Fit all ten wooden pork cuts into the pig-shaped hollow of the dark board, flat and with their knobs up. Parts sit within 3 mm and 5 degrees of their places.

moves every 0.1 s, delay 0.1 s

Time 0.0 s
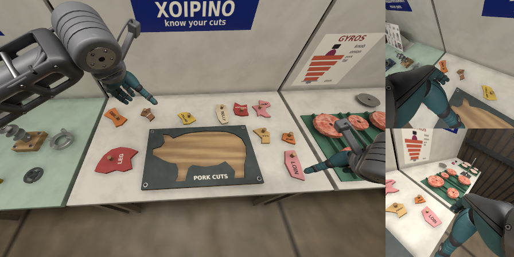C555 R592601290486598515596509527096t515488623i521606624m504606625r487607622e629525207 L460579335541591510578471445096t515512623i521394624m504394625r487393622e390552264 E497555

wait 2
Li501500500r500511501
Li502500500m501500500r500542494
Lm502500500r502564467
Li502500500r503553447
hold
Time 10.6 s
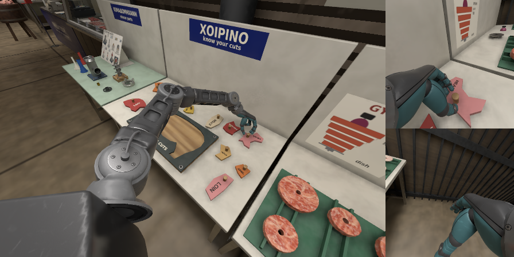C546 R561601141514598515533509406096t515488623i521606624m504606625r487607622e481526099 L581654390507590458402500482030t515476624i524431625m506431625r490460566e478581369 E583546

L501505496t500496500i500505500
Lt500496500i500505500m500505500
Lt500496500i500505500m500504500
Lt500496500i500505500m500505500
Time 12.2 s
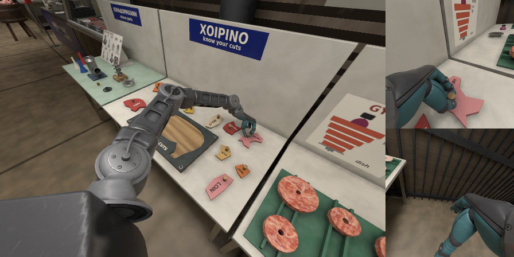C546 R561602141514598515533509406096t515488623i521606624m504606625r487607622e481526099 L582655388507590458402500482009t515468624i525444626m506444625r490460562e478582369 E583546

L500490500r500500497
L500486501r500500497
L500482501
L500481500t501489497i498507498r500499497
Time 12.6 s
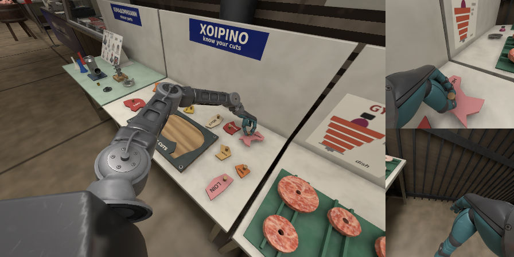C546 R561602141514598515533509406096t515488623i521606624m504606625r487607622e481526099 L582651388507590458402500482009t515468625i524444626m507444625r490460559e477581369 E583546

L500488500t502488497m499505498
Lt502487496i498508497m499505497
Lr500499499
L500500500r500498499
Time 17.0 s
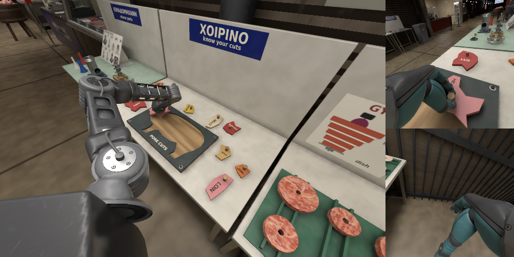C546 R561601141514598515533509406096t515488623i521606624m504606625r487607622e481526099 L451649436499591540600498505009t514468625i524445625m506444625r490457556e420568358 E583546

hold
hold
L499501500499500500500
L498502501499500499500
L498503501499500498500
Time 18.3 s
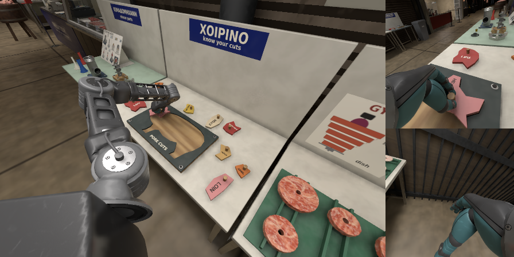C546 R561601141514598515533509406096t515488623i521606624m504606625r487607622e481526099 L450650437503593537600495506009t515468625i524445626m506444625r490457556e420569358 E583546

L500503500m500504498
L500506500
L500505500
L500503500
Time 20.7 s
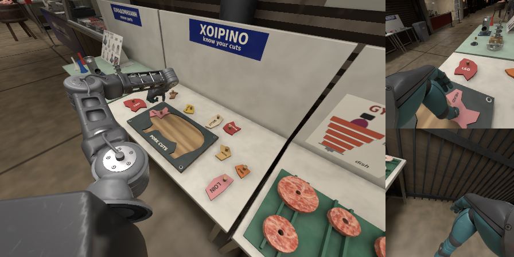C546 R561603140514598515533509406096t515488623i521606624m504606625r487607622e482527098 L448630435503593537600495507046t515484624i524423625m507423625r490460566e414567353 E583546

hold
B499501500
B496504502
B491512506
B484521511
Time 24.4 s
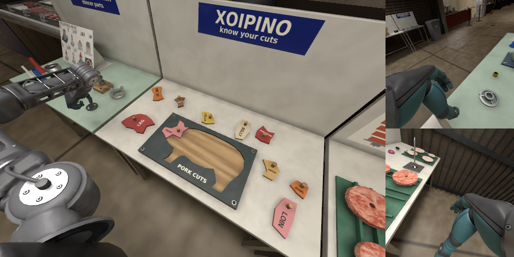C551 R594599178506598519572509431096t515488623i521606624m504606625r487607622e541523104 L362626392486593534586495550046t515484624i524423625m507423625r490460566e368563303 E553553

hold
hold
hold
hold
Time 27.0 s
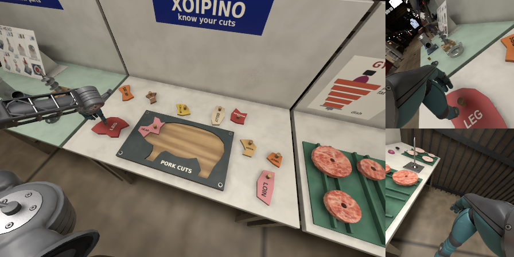C555 R606600201501598520586509450096t515488623i521606624m504606625r487607622e572524118 L384644364500600500591500459046t515484624i524423625m507423625r490460566e361561283 E543555

L500500500
hold
L500501500t500495500i500504500m500504500
L501507501
L502514502t500495500i500504500m500504500
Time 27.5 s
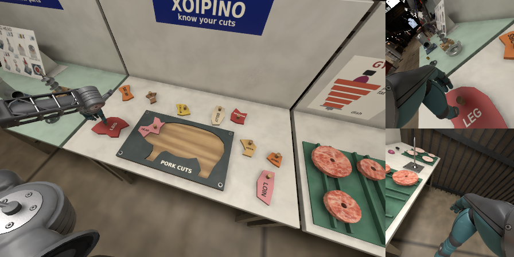C555 R606600201501598520586509450096t515488623i521606624m504606625r487607622e572524118 L384645364500600500591500459042t515482624i524424625m507425625r490460566e361561283 E543555

L502518504t500496500i500504500m500504500
L502518504t500496500i500504500m500504500
L502515504t500496500i500504500m500504500
L502511503t500496500i500504500m500504500
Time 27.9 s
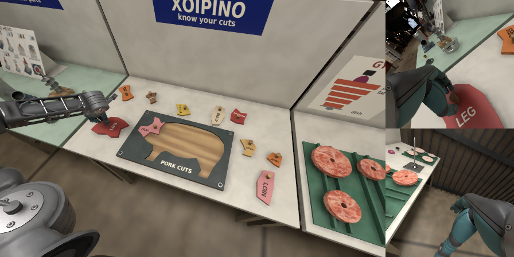C555 R606600201501598520586509450096t515488623i521606624m504606625r487607622e572524118 L385652366500600500591500459032t515477624i524429625m507430625r490460566e363562286 E543555

L501506502t500496500i500504500m500504500
Lt500496500i500504500m500504500
Lt500496500i500504500m500504500
Lt500496500i500504500m500504500
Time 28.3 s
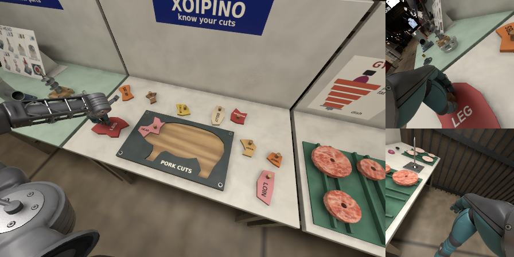C555 R606600201501598520586509450096t515488623i521606624m504606625r487607622e572524118 L385654367500600500591500459023t515472624i524434625m507435625r490460566e364563289 E543555

Lt500496500i500504500m500504500
Lt500496500i500504500m500504500
Lt499496500i500504500m500504500
Lt499495500i500504500m500504500
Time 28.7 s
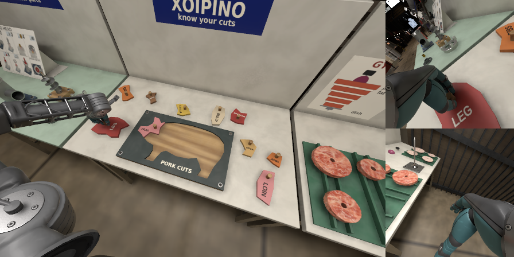C555 R606600201501598520586509450096t515488623i521606624m504606625r487607622e572524118 L385654367500600500591500459013t516468625i524439625m507439625r490460566e364563288 E543555

Lt500501500i500504500m500505500
Li500504500m500499500
Li500505500
Li500505500
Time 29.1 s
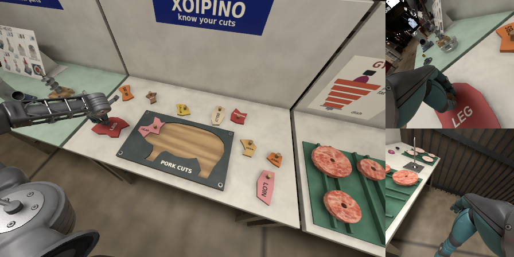C555 R606600201501598520586509450096t515488623i521606624m504606625r487607622e572524118 L385654367500600500591500459012t515469625i524443625m507441626r490460566e364563288 E543555

Lt500495499i500500499m500503500
Lt500490498i499501499m500506499r500500498
L500498500i499500499r500500497
L499495500i499502499
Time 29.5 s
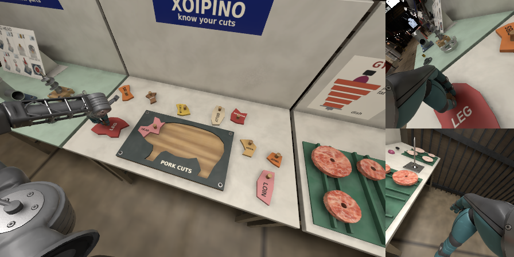C555 R606600201501598520586509450096t515488623i521606624m504606625r487607622e572524118 L385654367500600500591500459009t515467625i524445625m507441626r490460565e364563288 E543555

L499490500t501491497i499503499m499506497r500500497
L500485500r500500497
L500481500
L500481500t500489497i500503499r500500497e496500492
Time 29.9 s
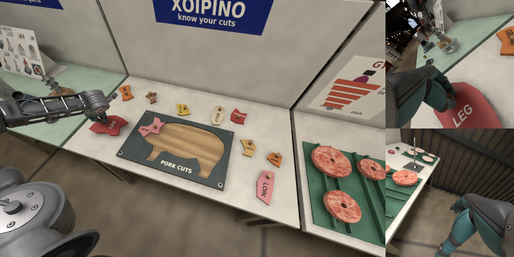C555 R606600201501598520586509450096t515488623i521606624m504606625r487607622e572524118 L385650366500600500591500459008t516466624i523445625m506441625r490460561e363562287 E543555

L500488501t500488496i499504498m500506497
L500496500t500487496i499505498m500507497r500499497
hold
Lr500499498
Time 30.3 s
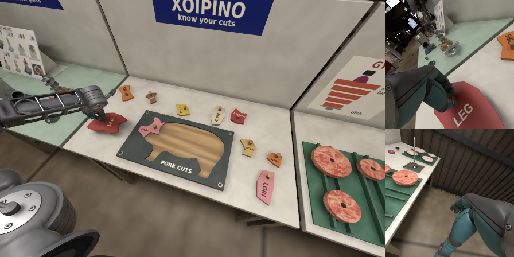C554 R605597205501598520586509450096t515488623i521606624m504606625r487607622e571521122 L383643370500600500591500459007t516466624i523445624m506442625r490459558e360559288 E543555

L500498500t499487496r500499499
L507493499500503500500
L516488497500506500500
L528487494500510499500i499504499r500499499
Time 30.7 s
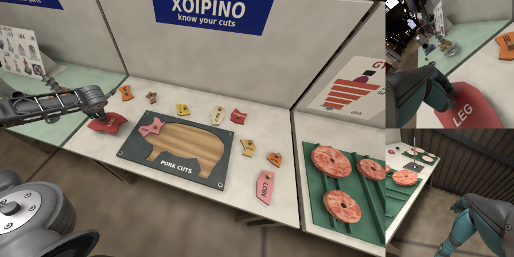C554 R604597205501598520586509450096t515488623i521606624m504606625r487607622e571521122 L385641369500600500590500457007t516466624i523445624m506441625r490458557e360559288 E543555

L540488493499514499500
L550489490499517500500
L557490489499520500500
L560492488499521499500e506507513
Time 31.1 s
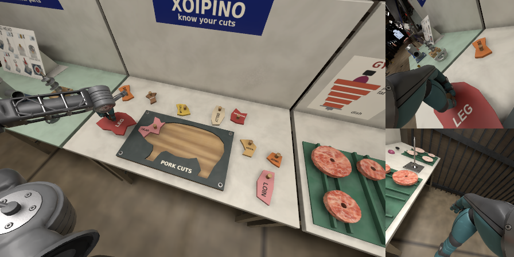C554 R605597205501598520586509450096t515488623i521606624m504606625r487607622e571521122 L402636366500600499579500439007t515466624i523445625m506441625r490457556e360558288 E543555

L560493488499521499500
L561494488499521500500
L561496487499521500500
L561497487499521500500
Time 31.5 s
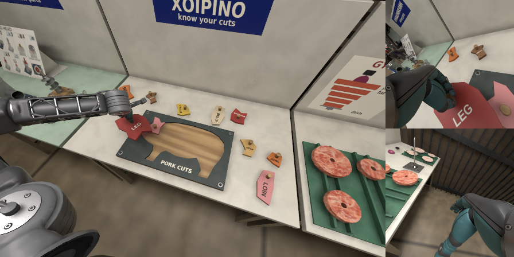C555 R606600201501598520586509450096t515488623i521606624m504606625r487607622e572524118 L430636357499600498556499417007t515466624i523445625m506441625r490457556e366564292 E543555

L560497488499522500500
L560498488499522499500
L560498488499521499500
L561499488499521500500
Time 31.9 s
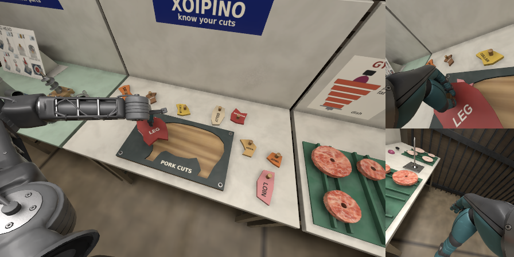C555 R606600201501598520586509450096t515488623i521606624m504606625r487607622e572524118 L455635352499600497528498404007t515466624i523445625m506441625r490457556e374568304 E543555

L561500488499521500500
L561501487499521500500
L560502487499521500500e537514526
L560504487499521500500e540512524
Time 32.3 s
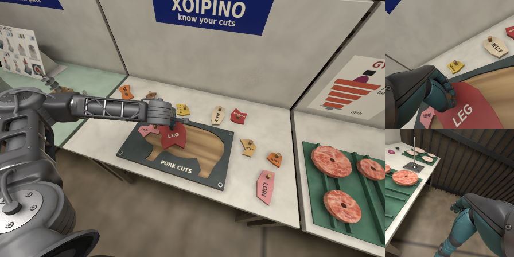C555 R606600201501598520586509450096t515488623i521606624m504606625r487607622e572524118 L481635346497600496497496400007t515466624i523445625m506441625r490457556e388575317 E543555

L560504488500521500500t499487496i500503499m499508496e543512521
L560506488500522500500e544512518
L559509488499521500500e544512515
L552510489500518500500e539509512
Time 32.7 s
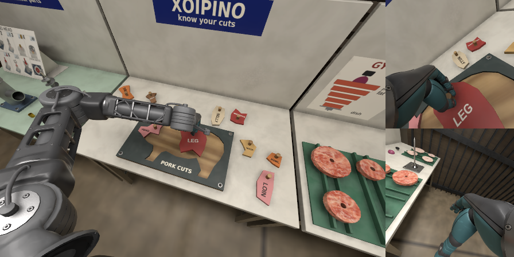C554 R605597205501598520586509450096t515488623i521606624m504606625r487607622e571521122 L504635345495600497467496406007t515465624i524445625m506441625r490457556e404578329 E543555

L543511490500515500500
L532513493500511500500
L522514496500508500500
L512512498500505499500
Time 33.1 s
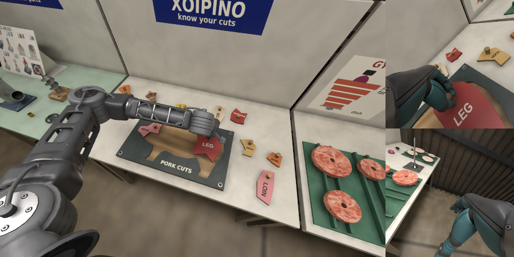C555 R606600201501598520586509450096t515488623i521606624m504606625r487607622e572524118 L523643338494600498449495414007t515465624i524446625m506441625r490457556e421584330 E543555

L505508499
L501505500t498488496m500509496
hold
hold
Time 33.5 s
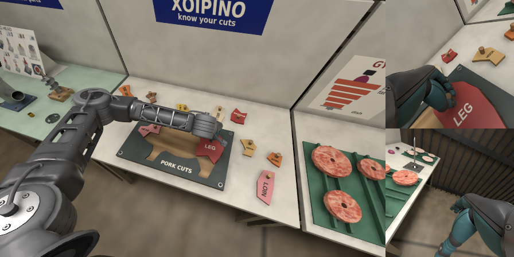C555 R606600201501598520586509450096t515488623i521606624m504606625r487607622e572524118 L525646337495600498446495416007t515465624i524446625m506441625r490457556e423586330 E543555

hold
L500502500499501499500
L500505500
L500506501
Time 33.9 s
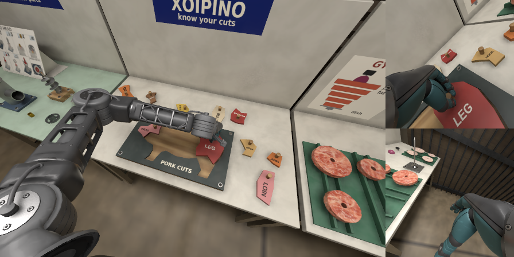C555 R606600201501598520586509450096t515488623i521606624m504606625r487607622e572524118 L525647337496600497445495416007t515465624i524446625m506441625r490457556e423586330 E543555

L500504501
L500504500
L500506500
L500505500
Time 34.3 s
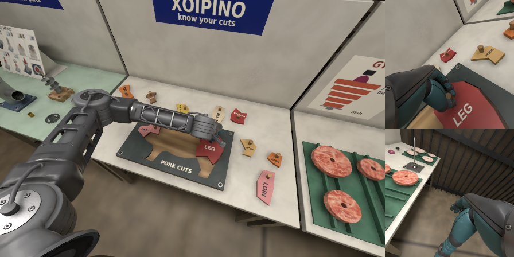C555 R606600201501598520586509450096t515488623i521606624m504606625r487607622e572524118 L525649337496600497445495416007t515465624i524446625m506441625r490457556e423587330 E543555

L500503500
L502501499
L503501499
L503500500
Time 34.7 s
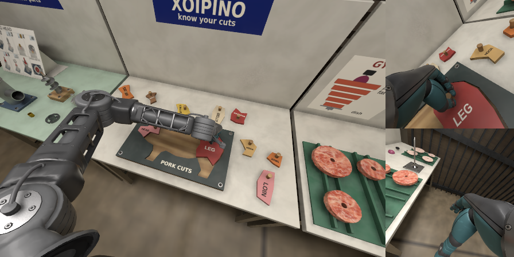C555 R606600201501598520586509450096t515488623i521606624m504606625r487607622e572524118 L526651337496600497445495416007t515465624i524446625m506441625r490457556e423588330 E543555

L502500500
hold
hold
hold
L500500500500499500500
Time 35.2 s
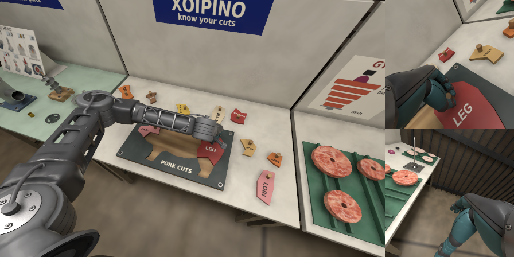C555 R606600201501598520586509450096t515488623i521606624m504606625r487607622e572524118 L526651337496600497445495416007t515465624i524446625m506441625r490457556e424588330 E543555

hold
L500500500500499500500
hold
hold
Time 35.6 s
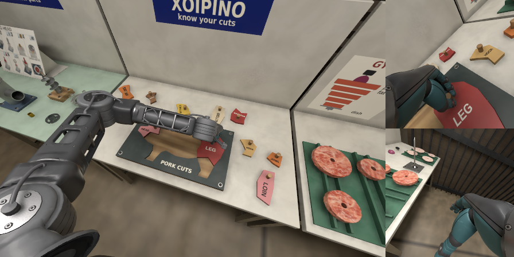C555 R606600201501598520586509450096t515488623i521606624m504606625r487607622e572524118 L526651337496600497446495416007t515465624i524446625m506441625r490457556e424588330 E543555

Lt499494498i500501499m500505498
L500499500t501500500i500501500m500501500
L500498500t500502500i500498500m500498500
L501497500t500504500i500495500m500496500
L501491500t499510499i500487500m500489499r500501502
L502484501501501498500t500519499i500479500m500482499r500501505
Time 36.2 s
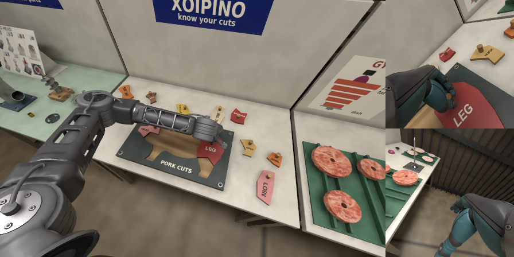C555 R606600201501598520586509450096t515488623i521606624m504606625r487607622e572524118 L526650337496600497447495416011t515468625i524444625m506439625r490457556e424588330 E543555

L506476501503503493500t500514500i500482501m500486500r500501506
L512472502505506488500r500501506
L523473504503510485500t500501500r500501505e492493500
L534478507499515484500r500501504e498493501
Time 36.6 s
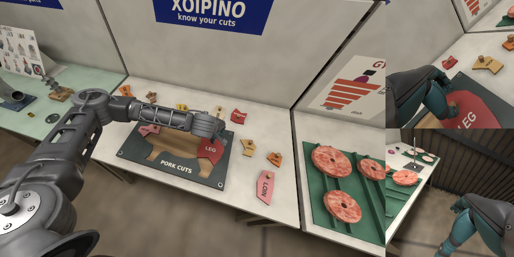C555 R606600201501598520586509450096t515488623i521606624m504606625r487607622e572524118 L531640338508600502441506419046t515484624i524423625m506423625r490459563e421585330 E543555

L542487509492518488500
L546497510486519493500
L549504512483519496500
L549510512482519496500
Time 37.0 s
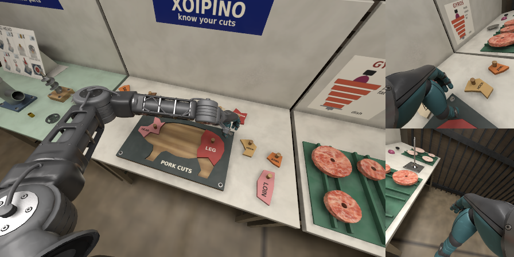C555 R606600201501598520586509450096t515488623i521606624m504606625r487607622e572524118 L546636340520597488426507433046t515484624i524423626m506423625r490460566e426585331 E543555

L543516510485516495500
L534520508488513495500
L522521504493509496500
L513517502496505497500
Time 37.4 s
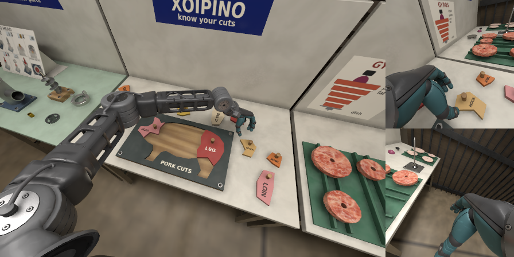C555 R606600201501598520586509450096t515488623i521606624m504606625r487607622e572524118 L564641344520591463412499452046t515484624i524423626m506423625r490460566e445590330 E543555

L505510501
hold
hold
hold
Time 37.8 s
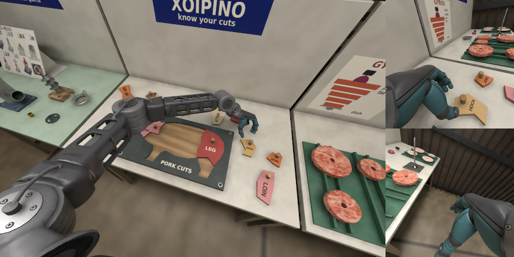C555 R606600201501598520586509450096t515488623i521606624m504606625r487607622e572524118 L567645344520589459410500456046t515484624i524423626m506423625r490460566e449594328 E543555

L503506495t500495501i500505500m500505500
L506512489
L507515485i500506500m500505500
L507514486t500495500i500506500m500505500
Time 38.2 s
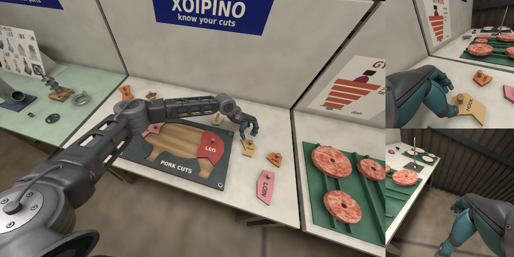C555 R606600201501598520586509450096t515488623i521606624m504606625r487607622e572524118 L569648341520589459410500456038t515480625i524427626m506427625r490460566e450595327 E543555

L506512489t500495500i500506500m500505500
L504509493t500495500i500506500m500505500
L502505496t500495500i500506500m500505500
Lt500494500i500506500m500505500
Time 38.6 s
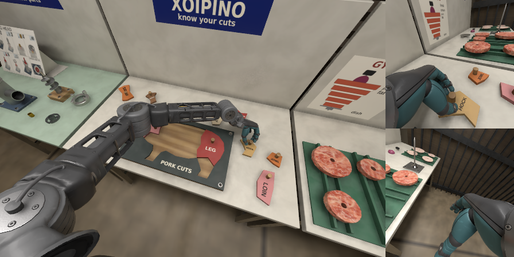C555 R606600201501598520586509450096t515488623i521606624m504606625r487607622e572524118 L571653337520589459410500456026t515474625i524434626m506433625r490460566e452597326 E543555

Lt500494500i500506500m500505500
Lt500494500i500506500m500505500
Lt500494500i500506500m500505500
Lt500499499i500502499m500505500
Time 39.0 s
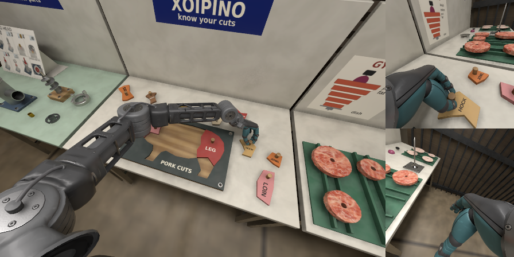C555 R606600201501598520586509450096t515488623i521606624m504606625r487607622e572524118 L571653337520589459410500456014t515468625i524440626m506439625r490460566e452597326 E543555

Lm500505500
Lt500500499m500505500
Lt500495499i499503499m500500499
Lt501490498i499504499m500501499r500500499
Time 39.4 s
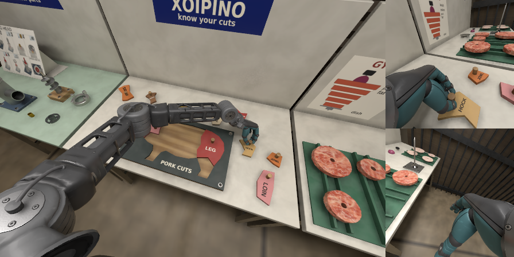C555 R606600201501598520586509450096t515488623i521606624m504606625r487607622e572524118 L571653337520589459410500456012t515469625i524441625m506444626r490460566e452597326 E543555

Lt501488497i499505499m500501498r500500497
Lm500503499
Li499506498m500504498r500500497
Lr500500497
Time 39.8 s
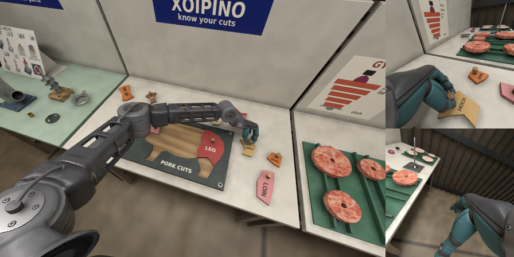C555 R606600201501598520586509450096t515488623i521606624m504606625r487607622e572524118 L571653337520589459410500456010t515466624i524441626m506442625r490460563e452597326 E543555

L500498500
L500495500r500500497
L500490500m500505498r500499497
L500486500
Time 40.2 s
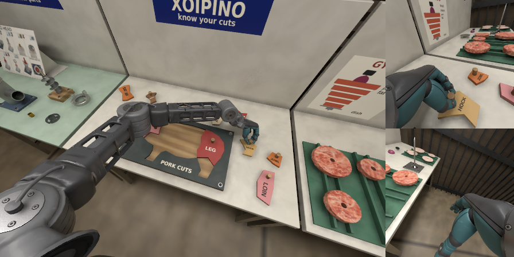C555 R606600201501598520586509450096t515488623i521606624m504606625r487607622e572524118 L571652337520589459410500456009t515466624i524442625m506442625r490460560e452597326 E543555

L500482500t501490497r500499498e498489504
L500481500r500499498
L500487501
Li499506498r500499499
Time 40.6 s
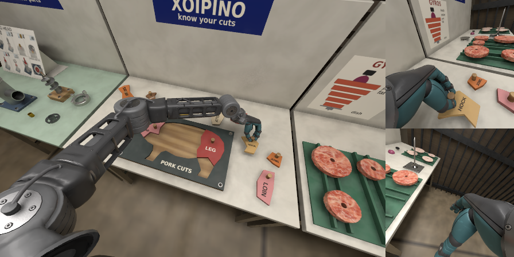C555 R606600201501598520586509450096t515488623i521606624m504606625r487607622e572524118 L571645337521589459410500456009t515466624i524442625m506442625r490458557e451593328 E543555

Lt501489497
Lm499506497
L499499499
L495492497
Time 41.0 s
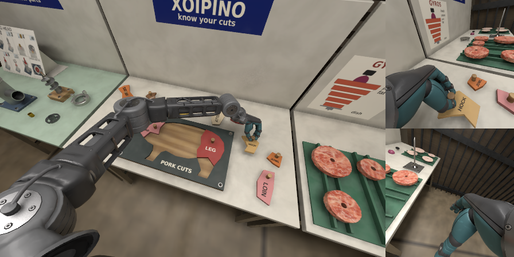C555 R606600201501598520586509450096t515488623i521606624m504606625r487607622e572524118 L571644337520589459410500456009t515466624i524442625m506442625r490457556e451593328 E543555

L489485495
L478482491
L466483485501499501500
L455486479
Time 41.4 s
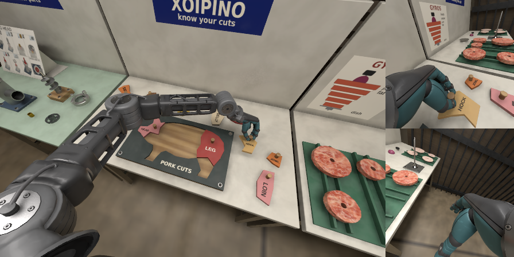C555 R606600201501598520586509450096t515488623i521606624m504606625r487607622e572524118 L565638334521589459410500456009t515466624i524442625m506442625r490457556e445591329 E543555

L449489476501499501500e447486502
L446493475501499501500
L446496474501499502500
L445503474501499502500
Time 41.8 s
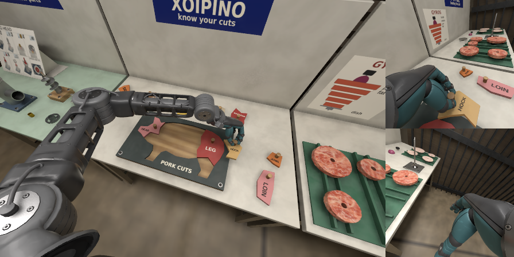C555 R606600201501598520586510450096t515488623i521606624m504606625r487607622e572524117 L543634324520590462411500454009t515466624i524442625m506442625r490457556e423586330 E543555

L447507474501499501500
L454513478500499501500
L463516482500499501500
L475518488
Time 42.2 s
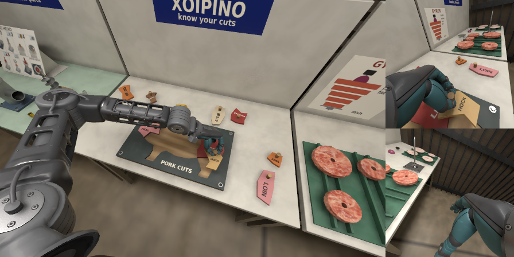C555 R606600201501598520586510450096t515488623i521606624m504606625r487607622e572524118 L523638314520591464412500452009t515466624i524442625m506442625r490457556e403582325 E543555

L484518492500500501500
L492515497
L497511499
hold
